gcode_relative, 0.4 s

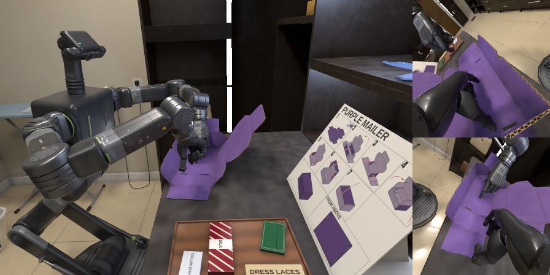R 496 -203 82, 0 -14 -99, 16 98 -14, 30, tips 16 16 107, 16 79 109, 6 43 75, -10 40 66, -21 39 60. L 486 36 14, 9 2 -100, 0 100 2, 72, tips 15 13 123, 15 -106 123, 6 -44 75, -10 -40 66, -21 -39 60. Base. Camera 665 -903 484, -14 91 -39, 99 13 -4

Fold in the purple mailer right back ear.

T1 G91 G1 X-0.5 Y-20.7 Z0.2 A-1.3 B1.4 C-1.9 S26.4
T1 M100 (thumb) -0.3 1.6 -0.7
T1 M100 (index) 0.5 -1.3 -1.7
T1 M100 (middle) 0.0 0.0 -0.9
T1 M100 (little) -0.4 -0.6 -1.5
T2 G91 G1 X0.1 Y0.6 Z-6.9 A1.0 B0.2 C0.0 S71.9
T2 M100 (index) 1.2 0.2 0.6
